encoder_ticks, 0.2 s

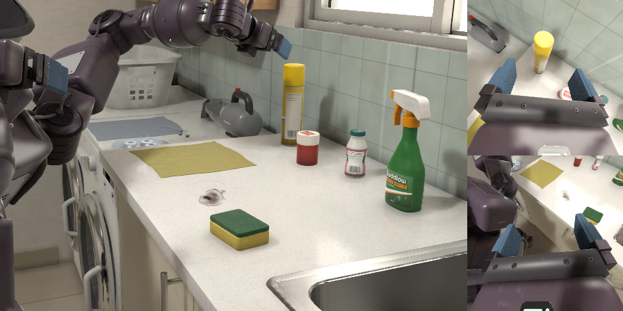R joints 113 44 3 140 -74 86 22, 456 -57 1188, -1 92 -40, 99 7 14, 94. L joints 101 137 -46 113 -120 91 -98, 576 650 1177, 26 85 -46, 95 -30 -2, 93. Torso joints 49. Camera 1045 -734 1330, -36 89 -28, 93 38 1
3334,2551,2081,3641,1206,3029,2295,94,3198,3602,1525,3337,686,3081,934,93,49

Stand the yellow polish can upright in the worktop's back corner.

done
